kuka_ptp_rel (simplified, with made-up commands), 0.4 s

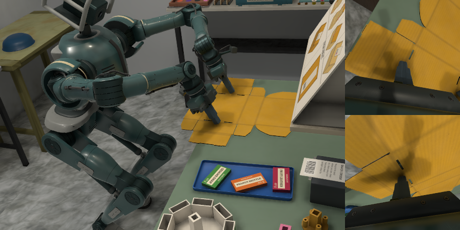R joints 108 28 -111 101 -103 67 -89, 538 -92 755, 44 2 -90, 22 97 12, 0. L joints 97 35 -96 103 -110 77 87, 537 124 755, 44 0 -90, 25 -96 12, 0. Torso joints 157. Base. Camera 907 -1183 1529, -37 76 -53, 92 36 -14

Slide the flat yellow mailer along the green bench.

R: PTP_REL {A1 0.28, A2 0.83, A3 -0.05, A4 1.15, A5 -0.15, A6 0.16, A7 0.29}
R: GRIP(0.3)
L: PTP_REL {A1 0.07, A2 0.01, A3 0.10, A4 1.49, A5 -0.21, A6 0.61, A7 1.38}
L: GRIP(0.2)
